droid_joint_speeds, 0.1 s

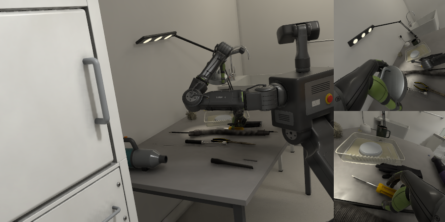R joints 70 6 -87 54 29 -79 128, 669 -85 18, 33 16 -93, 46 -89 1, 44, tips 15 17 124, 24 76 125, 6 76 125, -10 40 66, -21 39 60. L joints 91 50 -38 126 74 -102 49, 421 182 427, 30 -8 -95, -92 25 -31, 96, tips 15 15 121, 21 -109 122, 4 -109 125, -12 -106 122, -28 -106 100. Torso joints 366. Base. Camera -1051 1256 713, 87 -44 -23, -48 -87 -14

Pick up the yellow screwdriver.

[0.00, 0.00, 0.00, 0.00, 0.00, 0.00, 0.00, 0.54, 0.000, 0.000, 0.000, 0.000, 0.000, 0.000, 0.000, 0.000, 0.000, 0.000, 0.000, 0.000, 0.000, 0.000, 0.000, 0.00, 0.00, 0.00, 0.00, 0.00, 0.00, 0.00, 0.03, 0.000, 0.000, 0.000, 0.000, 0.000, 0.000, 0.000, 0.000, 0.000, 0.000, 0.000, 0.000, 0.000, 0.000, 0.000, 0.000, 0.000, 0.000, 0.00]
